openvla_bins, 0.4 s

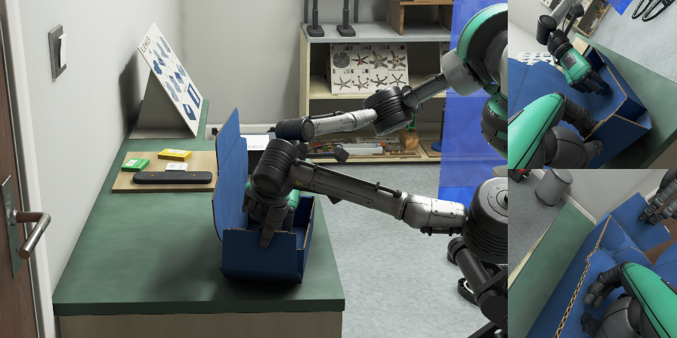R 54 140 1538, -14 93 35, -16 33 -93, 12, tips 15 36 122, 23 60 123, 6 66 125, -10 41 64, -22 40 59. L 19 121 1325, -22 86 46, -15 44 -89, 0, tips 15 -42 123, 24 -53 125, 7 -54 125, -10 -43 56, -22 -42 51. Base. Camera 682, -1 -94 -35

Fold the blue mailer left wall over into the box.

128 128 128 128 128 128 59 128 128 128 128 128 128 128 128 128 128 128 128 128 128 128 128 126 127 128 128 128 0 123 156 143 132 112 135 130 111 138 128 128 128 128 128 128 128 128 128
